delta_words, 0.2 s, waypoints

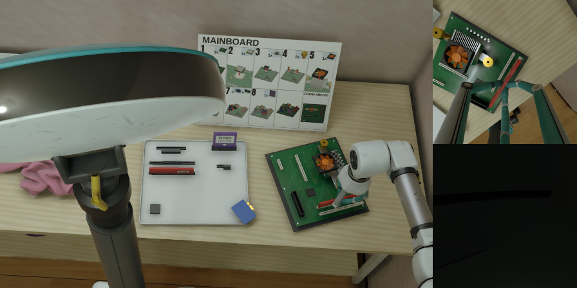R 396 1390 590, 3 100 5, 27 4 -96, 1, tips 0 -10 199, 3 4 199, -5 4 198. Base. Camera 1472, 3 88 48, 100 -3 0

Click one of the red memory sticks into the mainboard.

R right 14 down 13 near 5 tipnear 3 tipleft 1 open 24t500522491i478481487m521483488 B500500500
